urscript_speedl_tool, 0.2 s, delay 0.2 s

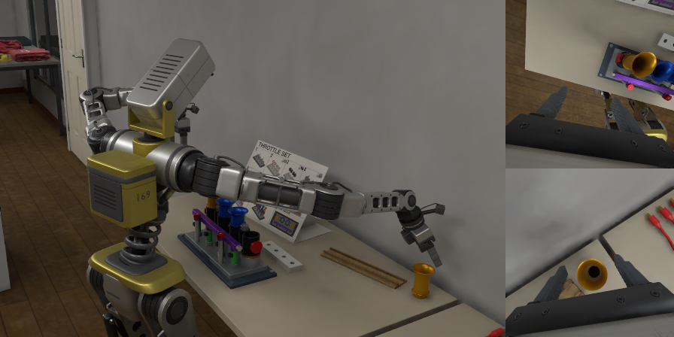R 546 792 1539, 50 86 7, 16 -1 -99, 86. L -255 612 1967, 0 100 -1, 56 -1 -83, 80. Base. Camera 931, 1 33 95, 100 -2 0

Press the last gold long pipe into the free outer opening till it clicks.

speedl(in_tool([-0.047, -0.004, 0.079, 0.00, 0.00, 0.00]), a=5) # right
rq_move(56) # right
speedl(in_tool([0.000, 0.000, 0.000, 0.00, 0.00, 0.00]), a=5) # left
rq_move(69) # left
set_base([0.000, 0.000, 0.00])
